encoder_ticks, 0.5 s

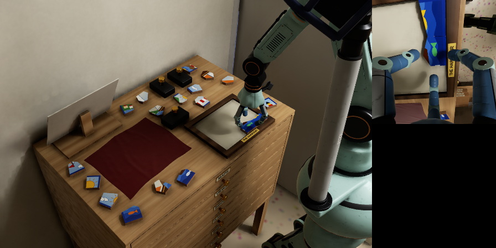R joints -22 13 134 -5 27 -128, 312 126 55, 1 0 -100, -90 44 -1, 54, tips 0 -36 147, 30 17 147, -30 17 147. Torso joints 305. Base. Camera -432 910 1027, 60 -41 -69, -56 -83 0
1801,2201,3569,1989,2359,596,54,0,-36,147,30,17,147,-30,17,147,305,0,0,2048

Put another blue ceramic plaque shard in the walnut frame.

1799,2217,3578,2001,2354,589,55,0,-36,147,30,18,147,-30,17,147,314,0,0,2048
